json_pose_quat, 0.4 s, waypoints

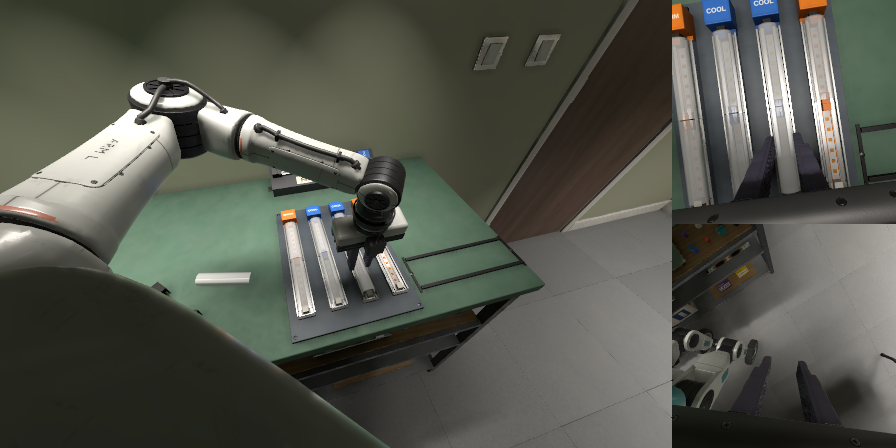R 259 -400 153, 0 0 -100, 8 -100 0, 38. L 444 154 39, 13 12 -98, 70 -71 0, 28. Base. Head 30 46. Camera 139 40 498, 60 35 -72, 50 -87 0
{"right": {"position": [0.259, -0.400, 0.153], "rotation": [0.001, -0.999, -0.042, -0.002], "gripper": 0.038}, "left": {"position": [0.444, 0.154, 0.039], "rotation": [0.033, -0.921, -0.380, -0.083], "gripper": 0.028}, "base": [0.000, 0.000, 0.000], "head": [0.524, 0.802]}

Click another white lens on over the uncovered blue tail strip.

{"right": {"rotation": [0.001, -0.999, -0.042, -0.001]}, "left": {"position": [0.444, 0.154, 0.037], "gripper": 0.043}}
